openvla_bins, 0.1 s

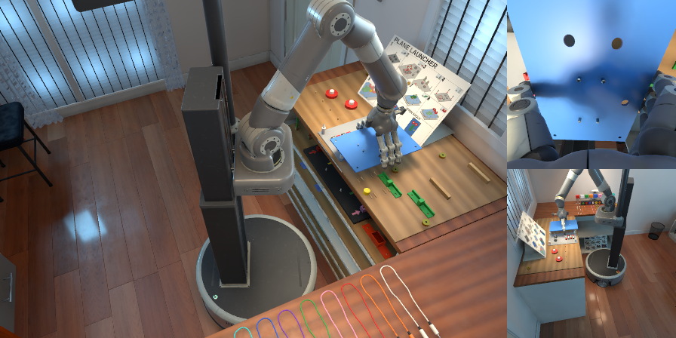R 474 -93 1454, 5 66 75, 37 69 -62, 152, tips 0 -109 166, 30 104 170, 0 104 170, -30 104 170. Base. Camera 1955, -5 -65 -76

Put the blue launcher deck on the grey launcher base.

124 112 141 128 128 128 255 128 128 128 128 128 128 128 128 128 128 128 128 128 128 128
